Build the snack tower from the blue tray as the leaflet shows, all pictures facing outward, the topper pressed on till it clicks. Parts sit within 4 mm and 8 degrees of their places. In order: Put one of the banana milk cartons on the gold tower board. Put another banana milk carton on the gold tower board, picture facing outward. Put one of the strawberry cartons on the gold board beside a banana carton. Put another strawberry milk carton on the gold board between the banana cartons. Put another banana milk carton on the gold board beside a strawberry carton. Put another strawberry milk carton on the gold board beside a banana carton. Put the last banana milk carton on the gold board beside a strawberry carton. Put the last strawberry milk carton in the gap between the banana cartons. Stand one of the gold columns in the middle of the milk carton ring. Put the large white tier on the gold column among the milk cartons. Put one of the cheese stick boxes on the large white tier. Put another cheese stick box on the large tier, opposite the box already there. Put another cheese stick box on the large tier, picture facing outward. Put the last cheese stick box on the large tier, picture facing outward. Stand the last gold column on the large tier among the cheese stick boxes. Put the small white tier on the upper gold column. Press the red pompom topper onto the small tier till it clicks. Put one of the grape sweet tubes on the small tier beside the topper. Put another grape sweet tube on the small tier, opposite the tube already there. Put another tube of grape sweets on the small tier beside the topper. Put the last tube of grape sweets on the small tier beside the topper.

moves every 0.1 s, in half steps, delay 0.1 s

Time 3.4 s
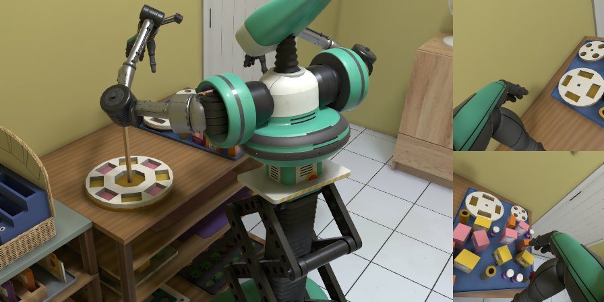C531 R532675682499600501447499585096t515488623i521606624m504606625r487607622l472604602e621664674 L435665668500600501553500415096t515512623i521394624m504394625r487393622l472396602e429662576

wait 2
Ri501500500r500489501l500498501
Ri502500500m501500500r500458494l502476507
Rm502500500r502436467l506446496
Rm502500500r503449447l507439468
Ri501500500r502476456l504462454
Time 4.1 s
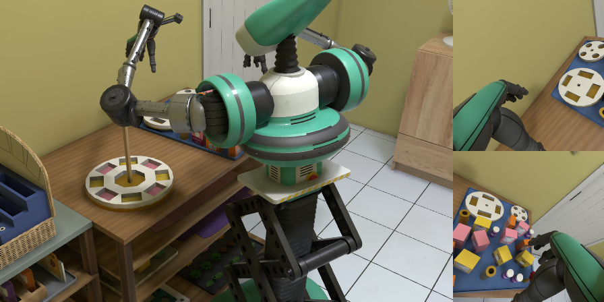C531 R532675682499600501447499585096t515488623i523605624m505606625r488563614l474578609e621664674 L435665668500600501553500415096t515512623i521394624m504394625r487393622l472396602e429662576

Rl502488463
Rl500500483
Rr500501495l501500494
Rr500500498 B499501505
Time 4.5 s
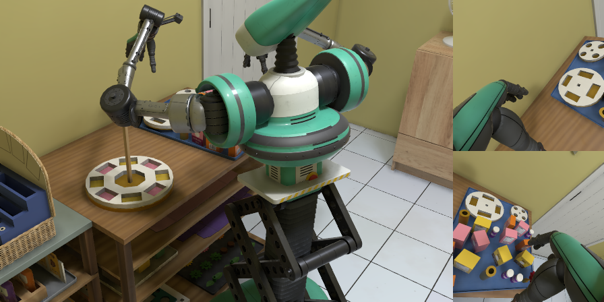C531 R532675682499600501447499585096t515488623i524605624m506606625r490539570l478539563e621664674 L435665668500600500553500415096t515512623i521394624m504394625r487393622l472396602e429662576

Rr500500498 B497505518
Rr500500499 B494510535
B491514550
B489516562
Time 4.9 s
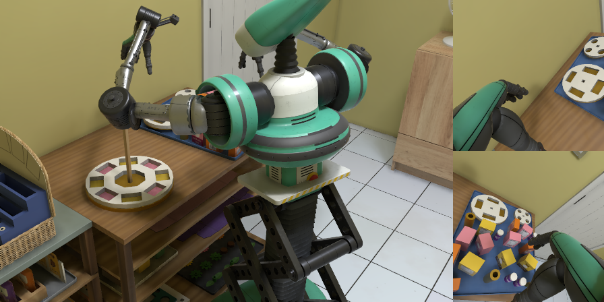C531 R526675680499600500443499582096t515488623i524605624m506606625r490540567l479539559e615664675 L430665661500600500557500418096t515512623i521394624m504394625r487393622l472396602e428662568

B488518569
L501498499 B487518570
B488517564
B490514554
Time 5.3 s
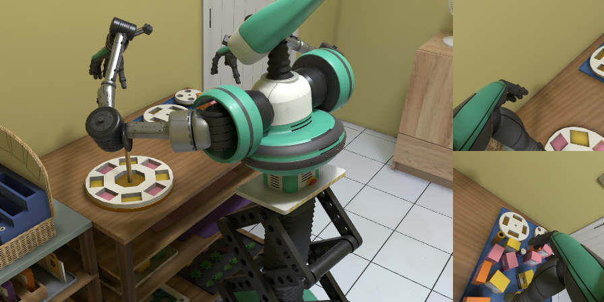C531 R501675664499600500429499570096t515488623i524605624m506606625r490540567l479539559e591664677 L411665628500600501572500430096t515512623i521394624m504394625r487393622l472396602e427662537

B493510540
B496506523
hold
hold
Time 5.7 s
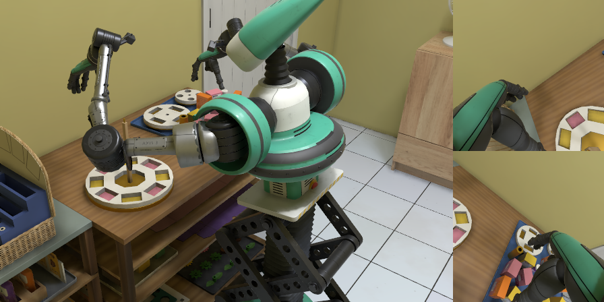C531 R489675652500600501421499562096t515488623i524605624m506606625r490540567l479539559e575664676 L403665606500600501579500439096t515512623i521394624m504394625r487393622l472396602e430662517

hold
hold
hold
R499502499 L499502499
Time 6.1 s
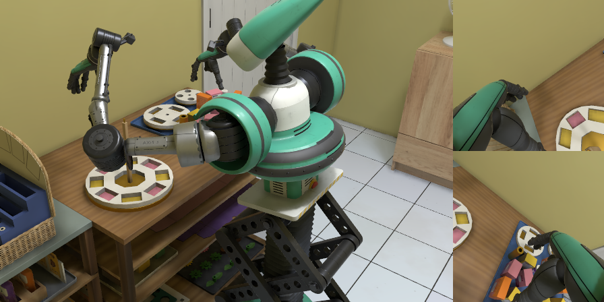C531 R488675653499600500421499561096t515488623i524605624m506606625r490540567l479539559e575664676 L403665605500600500579500439096t515512623i521394624m504394625r487393622l472396602e430662517

R499514501e490528501 L499514501e500528511
R500532503499500499500e480558502 L500534503e497562523
R499550501e474582505 L498552504499500499500e495586530
R497556503e476584504 L496556501e495588527
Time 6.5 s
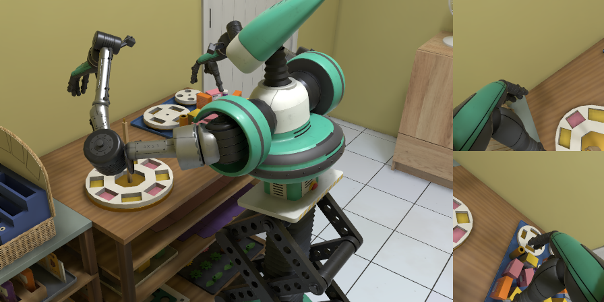C531 R488678652499600500421500561096t515488623i524605624m506606625r490540567l479539559e574669676 L403669605500600501579500439096t515512623i521394624m504394625r487393622l472396602e430668519

R499554501e479580504 L497552500e495582524
R501546499e477574505 L501544499e495576524
R503534497e470566506 L504532499e494568528
R503516497501500501500e466554508 L503514497501500501500e494554531
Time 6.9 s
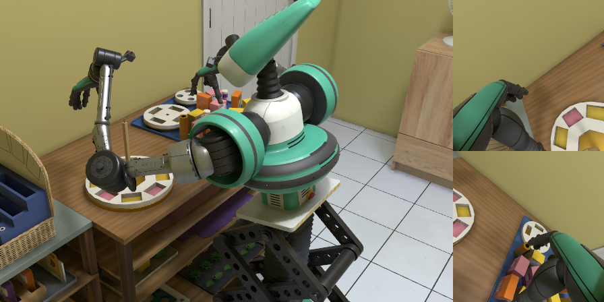C531 R488690653500600500421500561096t515488623i524605624m506606625r490540567l479539559e569686677 L402680606501600500579499439096t515512623i521394624m504394625r487393622l472396602e428685524

R501500499e476530504 L503498497e497528523
R501494499
hold
hold
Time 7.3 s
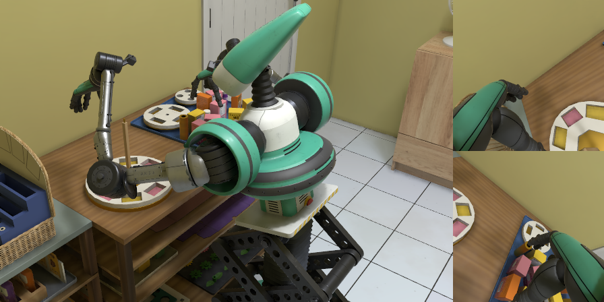C531 R488691653499600500421499561096t515488623i524605624m506606625r490540567l479539559e564693678 L403681605500600501579500439096t515512623i521394624m504394625r487393622l472396602e427692528

hold
R502514526500504500500t500505501i500491501m500494500e537484504 L497496456500492500500e493486452
R507524554500508500500t500511501i500486501m500489500e573466505 L494488409500482500500e488468401
R519528575500512500500t500511501i500486500m500488500e596458500 L496480382500478500500e493452374
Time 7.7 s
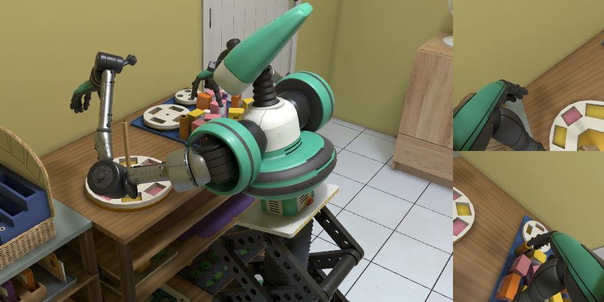C531 R488693654499600500421499562096t515489623i524603625m506605625r490540567l479539559e567692678 L403682603500600501580500441096t515512623i521394624m504394625r488393622l472396602e427691525

R527528587500516500500t500512500i500489500m500488500e595464490 L499480380499478499500e506446370
R537532597500518500500t500512500i500495500m500488500 L499482383499478499500e520446370
R544532602500520500500t500506500i500494500m500490500 L496482385499478499500e530456386
R555530599501520499500t500506500m500495500 L496482385499478499500e538468398
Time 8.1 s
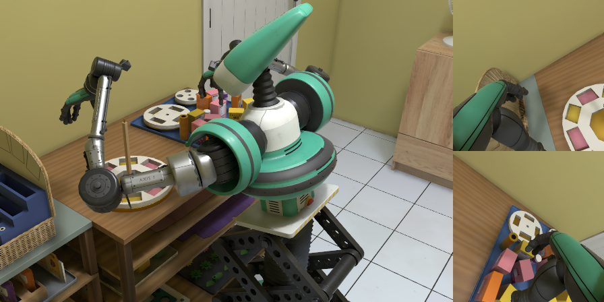C531 R493699672500600500428500570069t515504624i524587625m506589625r490540567l479539559e587685677 L402677579499600501589501454096t515512623i521394624m504394625r487393622l472396602e428681499

R563526595501520499500t500505500i500498500r500500499 L495482384499478499500e548472399
R567524591501520501500t500516499i500494500m500494499r500500497l500501498 L495482384499478499500e559462400
R570524588501520501500t500501500i500499500m500499500r500500499l500501500 L496482382499478499500
R574526587500520500500t500498500l500500501 L496480385499478499500
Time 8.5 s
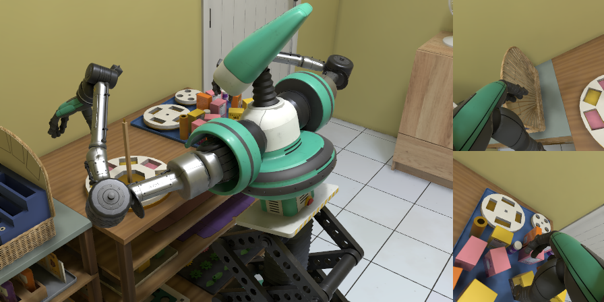C531 R505705692500600500439500579055t515513624i524583625m506583625r490540566l479539559e605670670 L401674555500600501595500469096t515512623i521394624m504394625r487393622l472396602e438674477

R576528585500518500500 L496482385499478499500
R574528587500518500500 L496482388499478499500
R571530587501520499500 L496482385500478500500
R564534582501518499500 L495480387500478500500
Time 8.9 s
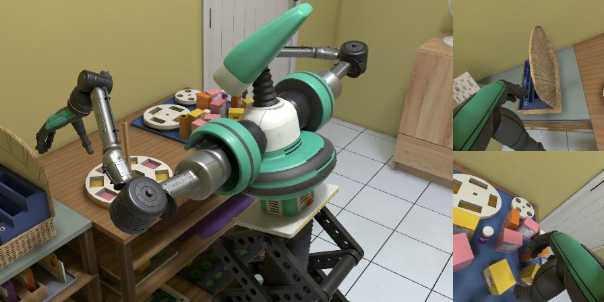C531 R520710710500600500450500586056t515511624i524582625m506583625r490540566l479539560e613656661 L401670531500600501599500484096t515512623i521394624m504394625r487393622l472396602e460660459

R556538574501516499500 L494482392499478501500
R538544552501512499500 L496488432
R520546530 L499496473
R507532513 L499500499499500499500
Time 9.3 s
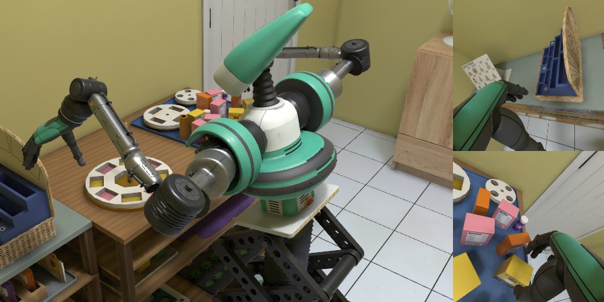C531 R531718725501600500460500592056t515511624i524582625m506583625r490540566l479539560e614655660 L400667511499600501600501497096t515512623i521394624m504394625r487393622l472396602e477655452

R500512503500502500500
hold
hold
hold
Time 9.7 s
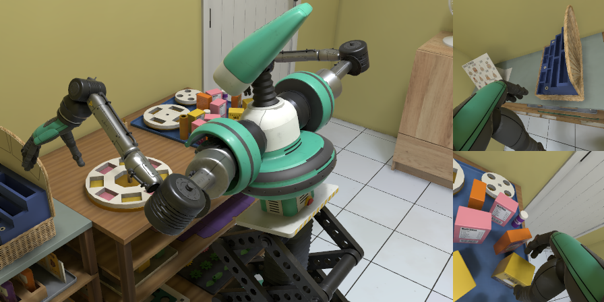C531 R532722726501600500461500592056t515511624i524582625m506583625r490540566l479539560e613656661 L400667511500600501600500497096t515512623i521394624m504394625r487393622l472396602e476655452

L500500500
R499500501
hold
hold
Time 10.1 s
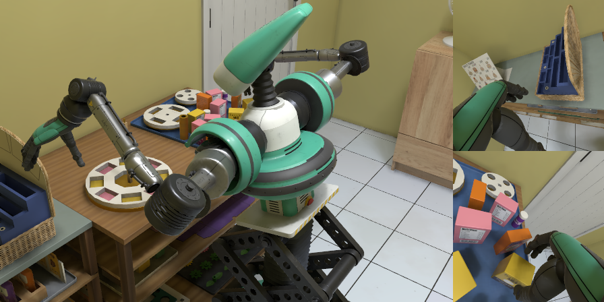C531 R532722726501600500461500592056t515511624i524582625m506583625r490540566l479539560e613656661 L400667511500600500600500497096t515512623i521394624m504394625r487393622l472396602e476655452

hold
Re503510500
Re506520500
Re508528500
Re508528500
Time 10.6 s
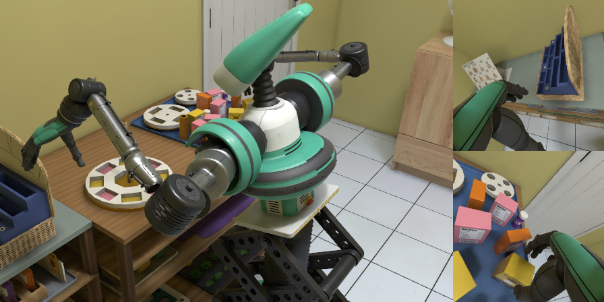C531 R532722726501600500461500592056t515511624i524582625m506583625r490540566l479539560e614658661 L400667511500600500600500497096t515512623i521394624m504394625r487393622l472396602e476655452

Re504524502
Re506524500
Re503522500
Re503518500
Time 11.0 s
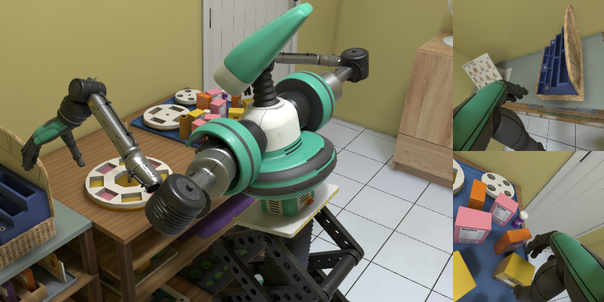C531 R532722726501600500461500592056t515511624i524582625m506583625r490540566l479539560e615663661 L400667511500600501600500497096t515512623i521394624m504394625r487393622l472396602e476655452

hold
hold
hold
hold
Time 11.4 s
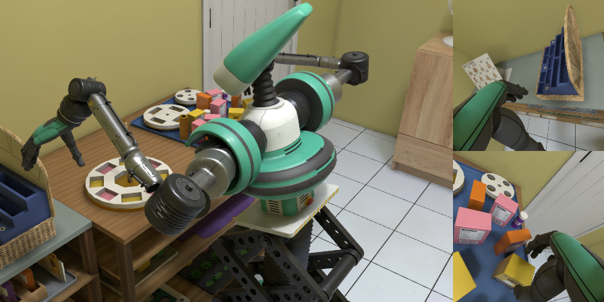C531 R532722726501600500461500592056t515511624i524582625m506583625r490540566l479539560e615665661 L400667511500600501600500497096t515512623i521394624m504394625r487393622l472396602e476655452

hold
R500516503501500501500
R500532503
R500538503500500503500
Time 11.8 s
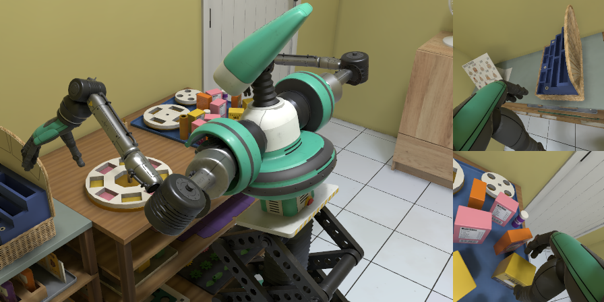C531 R532724727500600501461500592056t515511624i524582625m506583625r490540566l479539560e615665661 L400667511500600501600500497096t515512623i521394624m504394625r487393622l472396602e476655452

R500532503
R501518501
hold
hold
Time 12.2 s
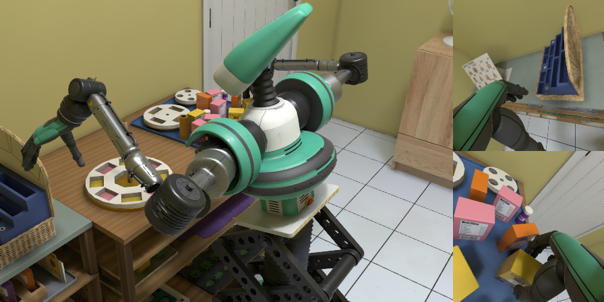C531 R532729727499600500461499592056t515511624i524582625m506583625r490540566l479539560e615666662 L400667511500600500600500497096t515512623i521394624m504394625r487393622l472396602e476655452

R499500499t500503500i500497500m500497500
Rt500509500i500491500m500492500
R500500500t500512500i500488500m500488500
Rt500504500i500496500m500495500
Rt500504500i500499500l500500499
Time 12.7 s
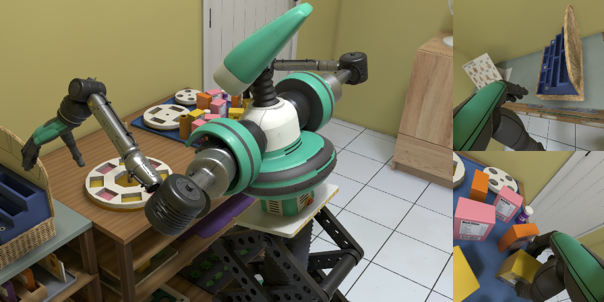C531 R531730727499600500461499592042t515518624i524575625m506576625r490540566l479539560e615666662 L400667511500600500600500497096t515512623i521394624m504394625r487393622l472396602e476655452

Rt501510498i499496499m500497498r500501498l500500497
Rt501517497i499493499m500493498r500500497l501500497
Rt501515497m500493498r500500497l501501497
R500496500t501516497i499490499m500491498r500500497l501501497
R500478500r500500497
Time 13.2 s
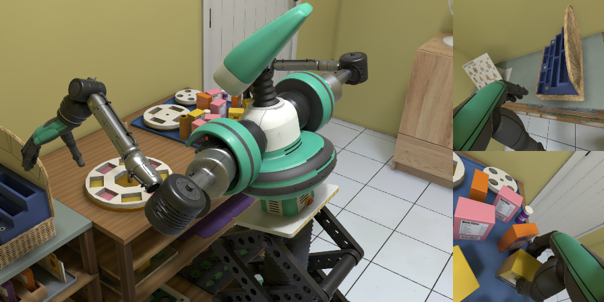C531 R532730727499600500461499592038t515521624i523574625m506574625r490540563l479540556e615666662 L400667511500600500600500497096t515512623i521394624m504394625r487393622l472396602e476655452

R499456499500498500500i499490498r500500497l500500498
R492430494500496500500t501517496r500500497l500500498
R481414485500494500500
R467404474500490500500r500501497l500501498
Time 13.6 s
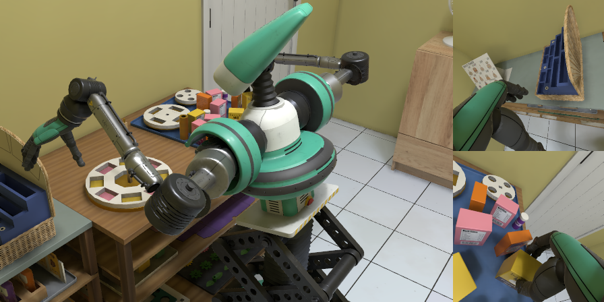C531 R531720726499600500460499591038t515520624i523573625m506573625r490540559l479540553e615665661 L400667511500600500600500497096t515512623i521394624m504394625r487393622l472396602e476655452

R456408462497484500500
R441432446497478500500
R428460433497474500500
R423482424497470500500r500501499l500501499
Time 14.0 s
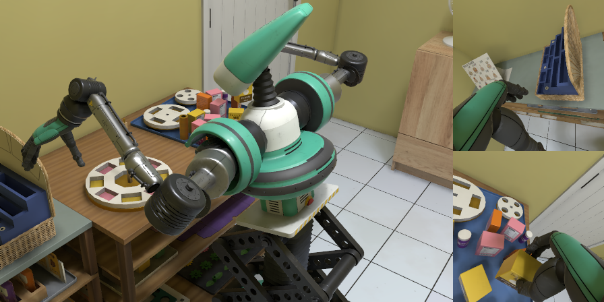C531 R521704717499600499449500586038t515520624i523573625m506573625r490541557l478541552e613666663 L400667511500600500600500497096t515512623i521394624m504394625r487393622l472396602e476655452

R424490420494470500500
R426494416494470500500
R429494413496468501500r499502499
R433494412497468500500
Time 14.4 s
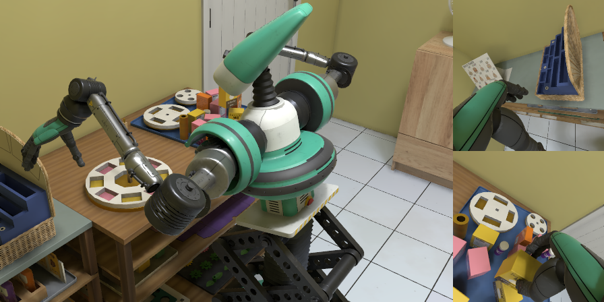C531 R505702700500600496432503573038t515520624i523573625m506573625r490542556l478542551e606670669 L400667511500600500600500497096t515512623i521394624m504394625r487393622l472396602e476655452

R434492411497470500500e453516528
R436494409496470498500
R437494408496468498500
R440496405494468500500
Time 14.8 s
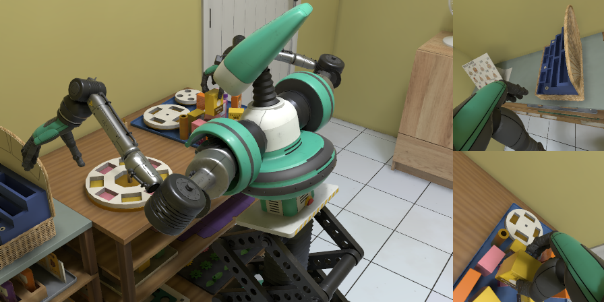C531 R492701681502600495417505556038t515520624i523573625m506573625r490543556l478542551e596673675 L400667511500600500600500497096t515512623i521394624m504394625r487393622l472396602e476655452

R443494405494470500500
R443496405496470498500
R442500404496470498500e419512516
R442508404496470498500
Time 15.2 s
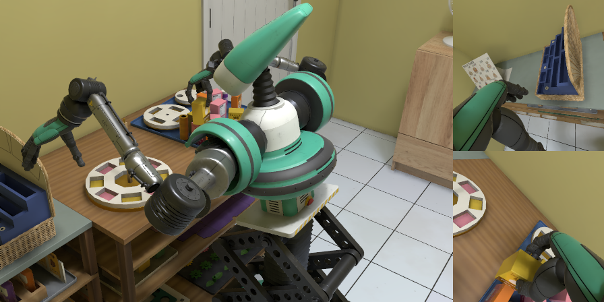C531 R480701662505600493407507536038t515520624i523573625m506573625r490543556l478542551e581678679 L400667511500600500600500497096t515512623i521394624m504394625r487393622l472396602e476655452

R445516404496470498500
R446524405499470499500
R446524405499470499500
R444526407496470498500
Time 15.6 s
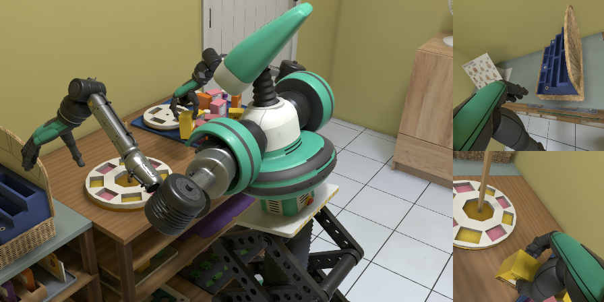C531 R469705642508599493402509515038t515520624i523573625m506573625r490543556l478542551e563681680 L400667511500600500600500497096t515512623i521394624m504394625r487393622l472396602e476655452

R444526407496470498500e413514484
R443530408497470500500e417512479
R443532411499472499500
R448534419499474499500
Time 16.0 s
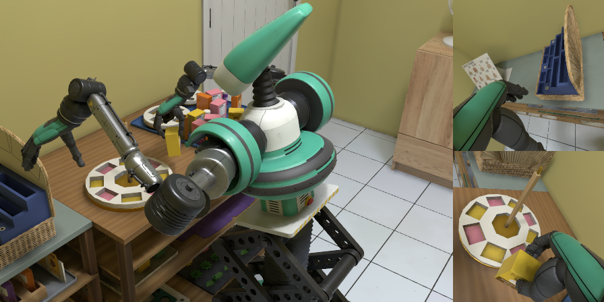C531 R457711623512599493401511494038t515520624i523573625m506573625r490543556l478542551e545684677 L400667511500600500600500497096t515512623i521394624m504394625r487393622l472396602e476655452

R456534434499478499500
R470536457497486500500
R484534477499492501500
R496522493
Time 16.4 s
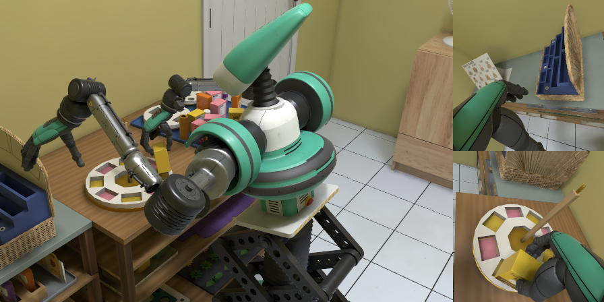C531 R449718610514599494403513480038t515520624i523573625m506573625r490543556l478542551e531688671 L400667511500600500600500497096t515512623i521394624m504394625r487393622l472396602e476655452

hold
hold
hold
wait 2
R501498499
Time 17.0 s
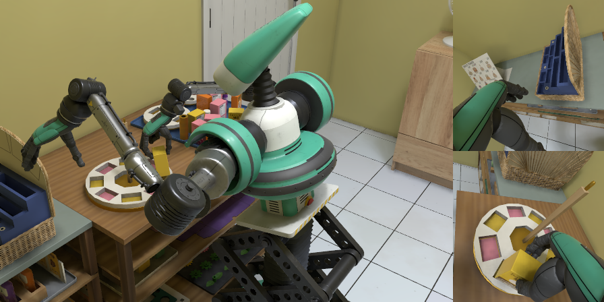C531 R449720610514599494403512480038t515520624i523573625m506573625r490543556l478542551e531690670 L400667511500600500600500497096t515512623i521394624m504394625r487393622l472396602e476655452

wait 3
R499502499499502499500
R496506498
R497510500
R500510500
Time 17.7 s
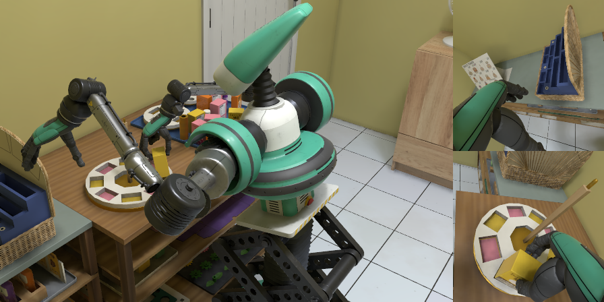C531 R449721610514599493403513480038t515520624i523573625m506573625r490543556l478542551e531690670 L400667511500600500600500497096t515512623i521394624m504394625r487393622l472396602e476655452

R497508503
R493504504500500503500
R503504500505500511500
R516508493511500520500
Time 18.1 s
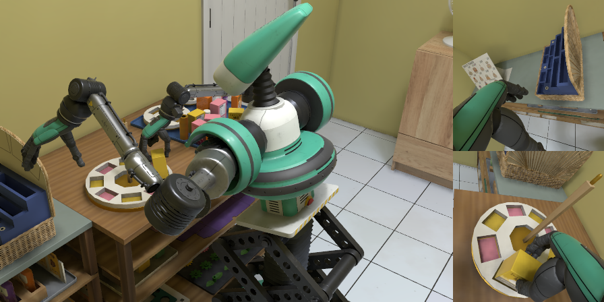C531 R448723610513599494403511480038t515520624i523573625m506573625r490543556l478542551e531691670 L400667511500600500600500497096t515512623i521394624m504394625r487393622l472396602e476655452

R520512492509500521500
R516514491507500516500
R510512493
R504508496
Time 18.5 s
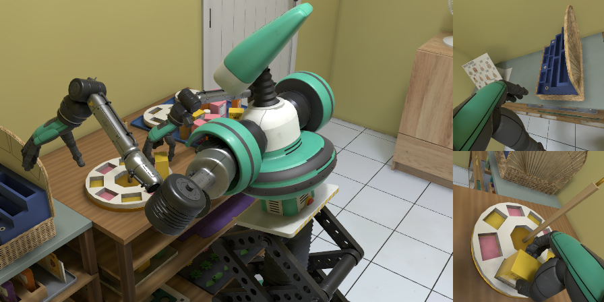C531 R451726609500600500402500481038t515520624i523573625m506573625r490543556l478542551e536693671 L400667511500600500600500497096t515512623i521394624m504394625r487393622l472396602e476655452

R500502500
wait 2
R501500501t500509498i500496499m500496499
Rt501500500i500499500m500499500
R500500500t500499500i500501500m500501500
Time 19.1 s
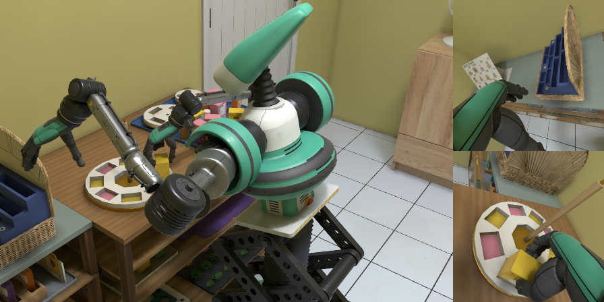C531 R451727609500600500402500481039t515520624i524573625m506574625r490543556l478542551e536694671 L400667511500600500600500497096t515512623i521394624m504394625r487393622l472396602e476655452

Rt500499500i500502500m500502500
Rt500499500i500502500m500503500
Rt500498500i500503500m500503500
Rt500496500i500504500m500504500r500498504l500499503
Rr500499504
Rr500498507l501498506
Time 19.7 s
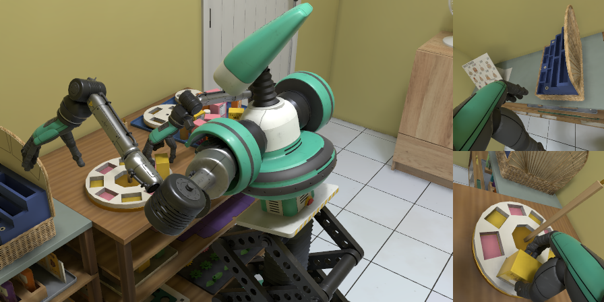C531 R451727609500600500402500481046t515516624i524577625m506578625r490543556l478542551e536694671 L400667511500600500600500497096t515512623i521394624m504394625r487393622l472396602e476655452

Rr500500504l501499503
R501484501t500495500i500505500m500505500r500500503l500500503
R501458501t500490500i500511500m500510500r500500502l500500502e496476507
R511440514500502503500t500489500i500512500m500511500r500500502
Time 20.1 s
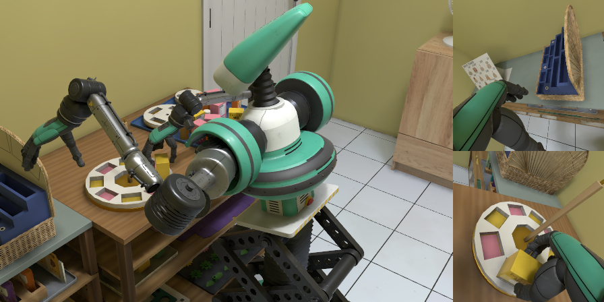C531 R451726609500600500402500481052t515513624i524580625m506580625r490541563l478540556e536694671 L400667511500600500600500497096t515512623i521394624m504394625r487393622l472396602e476655452

R526440536501504501500m500508500r500500502
R544454561500506500500l501500501
R557476581500506500500r500499501
R565494592500506500500
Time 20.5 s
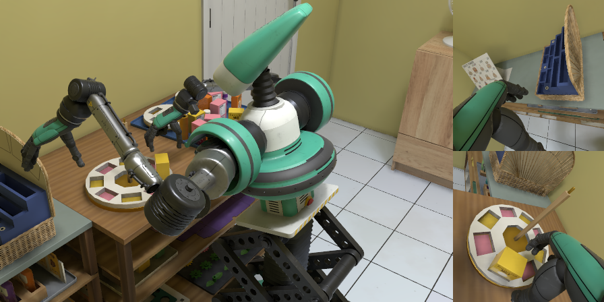C531 R456715615499600500401499483074t515503624i524592625m507592625r490541565l478540558e542688675 L400667511500600501600500497096t515512623i521394624m504394625r487393622l472396602e476655452

R567500594500506497500r500499501l500499501
R565500592500508497500e613478511
R565500592501508499500e616472503
R567500594500508500500e613470492
